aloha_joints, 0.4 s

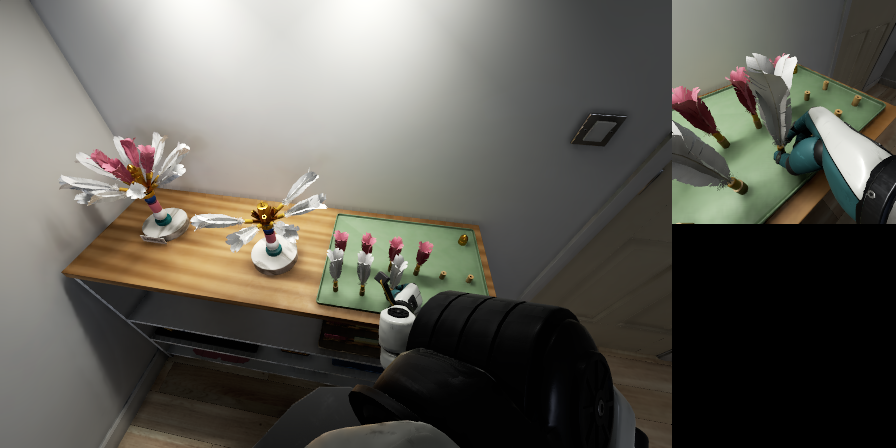R joints -40 24 107 -38 -65 156, 222 -468 847, 61 -21 -77, -32 -95 0, 0, tips 15 37 124, 16 58 125, 7 44 69, -10 40 61, -21 40 55. Torso joints 448. Base. Head -46 46. Camera 45 -62 1552, 49 -50 -72, -72 -70 0
[-0.700, 0.426, 1.872, -0.656, -1.134, 2.729, 0.00, 0.015, 0.037, 0.124, 0.016, 0.058, 0.125, 0.007, 0.044, 0.069, -0.010, 0.040, 0.061, -0.021, 0.040, 0.055, 0.448, 0.000, 0.000, 0.000, -0.798, 0.801]

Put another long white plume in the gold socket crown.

[-0.735, 0.519, 2.001, -0.569, -1.244, 2.680, 0.00, 0.015, 0.042, 0.123, 0.016, 0.054, 0.124, 0.007, 0.044, 0.066, -0.010, 0.041, 0.059, -0.021, 0.041, 0.053, 0.448, 0.000, 0.000, 0.000, -0.798, 0.801]
